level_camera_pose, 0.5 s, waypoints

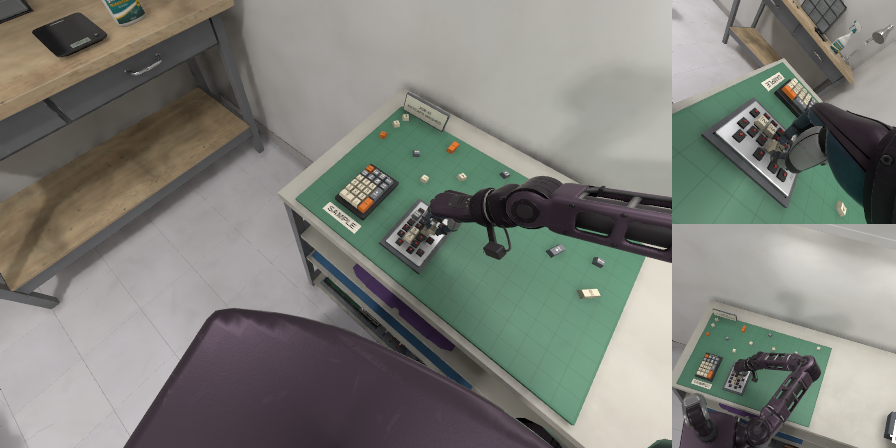R 206 524 262, 0 100 0, -80 0 59, 4, tips 12 28 104, 13 52 105, 6 37 56, -9 35 50, -18 34 45. Base. Camera 586, 0 89 46, 100 0 0
R551631316500600500420500559004t500500500i500500500m500500500r500500500l500500500 B500500500

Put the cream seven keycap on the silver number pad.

R542632324500600501426500567001t501505499i501494498
